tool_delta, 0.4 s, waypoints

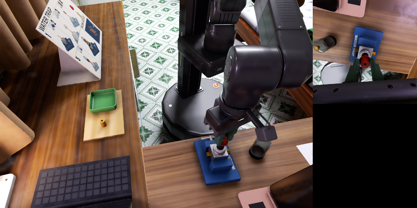R 145 452 273, 0 100 0, -91 0 -42, 23. Camera 1335, -5 75 66, 100 6 0

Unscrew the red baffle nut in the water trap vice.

R500500499500500490477
